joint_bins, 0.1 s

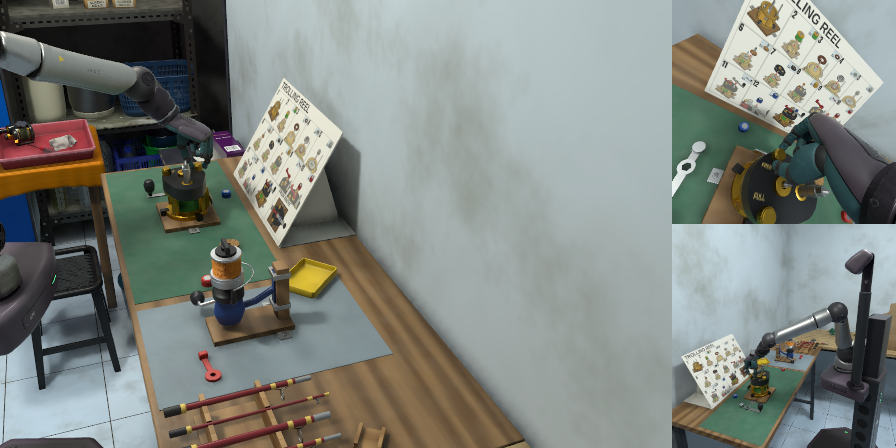R joints -95 37 -48 88 -2 40 52, 395 462 128, 0 0 -100, 99 15 0, 7, tips 15 31 125, 16 63 125, 6 44 70, -10 41 63, -21 40 57. Torso joints 575. Base. Camera 639 -1053 794, 5 88 -48, 100 -5 3

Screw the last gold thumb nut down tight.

128 128 128 128 128 128 128 32 127 127 128 129 129 128 128 128 128 128 128 128 128 128 128 128 128 128 128
